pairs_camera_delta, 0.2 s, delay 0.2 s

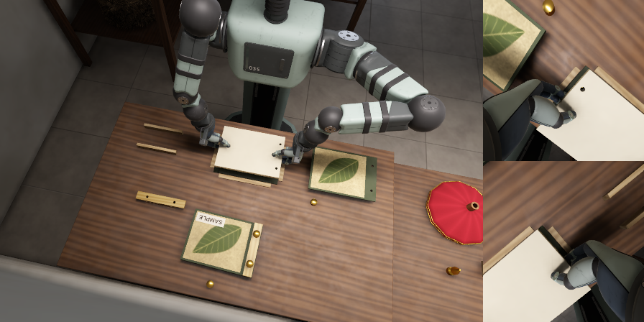R -55 -50 1082, 78 39 49, -59 20 78, 5, tips 13 27 104, 13 53 104, 6 37 53, -8 36 47. L 118 -15 1072, -81 8 58, -55 -43 -72, 12, tips 13 -27 104, 21 -52 105, 5 -51 105, -9 -37 47. Base. Camera 1020, 2 -40 -91

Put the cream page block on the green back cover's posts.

R: position x=-1 y=+4 z=+9 rotation rx=+0.3 ry=-0.5 rz=+0.2 grip=-5 thumb thumb_x=+1 thumb_y=+12 thumb_z=-4 index index_x=+2 index_y=-10 index_z=-3 middle middle_x=+0 middle_y=+0 middle_z=+0 ring ring_x=+0 ring_y=+0 ring_z=+0 | L: position x=+0 y=+4 z=+9 rotation rx=+0.4 ry=+0.1 rz=-0.1 grip=-12 thumb thumb_x=+1 thumb_y=-12 thumb_z=-3 index index_x=-2 index_y=+6 index_z=-2 middle middle_x=+0 middle_y=+7 middle_z=-3 ring ring_x=+0 ring_y=+0 ring_z=+0
